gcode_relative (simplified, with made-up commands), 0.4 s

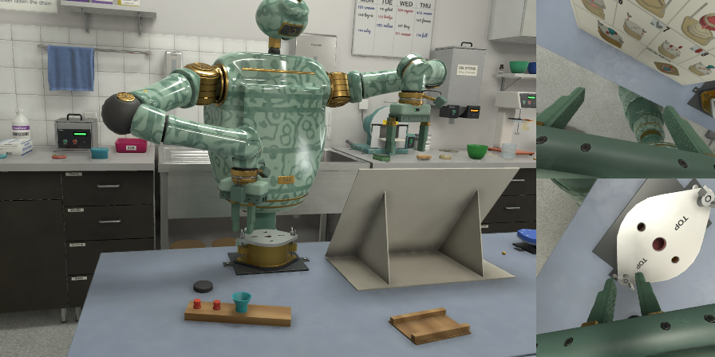R 309 -223 97, 0 0 -100, 78 63 0, 28. L 384 240 296, 0 0 -100, 0 -100 0, 110. Base. Camera 1243 -685 443, -85 48 -20, 48 87 4

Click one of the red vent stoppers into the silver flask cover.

T1 G91 G1 X44.4 Y-43.9 Z35.8 A0.7 B0.2 C-24.4 S28.0
